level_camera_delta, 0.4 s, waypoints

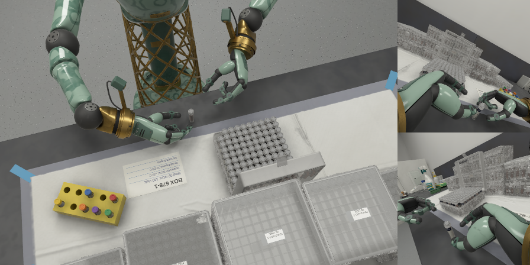R -52 681 361, 67 50 55, 63 0 -78, 15, tips 13 20 104, 14 59 105, 5 36 63. L 16 642 409, -80 31 -52, -55 0 84, 17, tips 12 -19 105, 13 -59 106, 5 -36 63. Camera 705, -2 90 44, 100 2 0

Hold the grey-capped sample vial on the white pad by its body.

R500500500500500500493t501504500i503496500m500497505 L500500500500500500499t500500500i500501500m500500500
